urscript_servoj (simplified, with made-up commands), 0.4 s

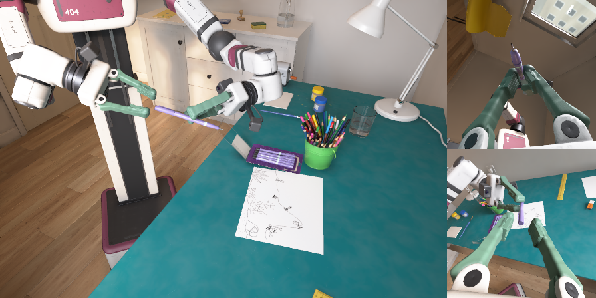R joints 36 -4 80 -127 71 -19, 532 87 335, 36 86 -37, 69 -51 -51, 27. L joints 34 33 66 116 -79 53, 559 178 304, 25 -97 -4, 62 13 77, 8. Torso joints 829. Camera 1113 58 632, -76 26 -60, 33 95 0
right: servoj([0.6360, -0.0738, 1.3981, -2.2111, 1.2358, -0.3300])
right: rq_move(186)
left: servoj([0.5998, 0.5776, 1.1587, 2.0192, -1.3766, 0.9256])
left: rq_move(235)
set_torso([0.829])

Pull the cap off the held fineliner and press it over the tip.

right: servoj([0.5903, -0.1602, 1.3191, -2.2249, 1.0814, -0.4475])
right: rq_move(199)
left: servoj([0.6010, 0.5770, 1.1559, 2.0183, -1.3767, 0.9256])
left: rq_move(255)
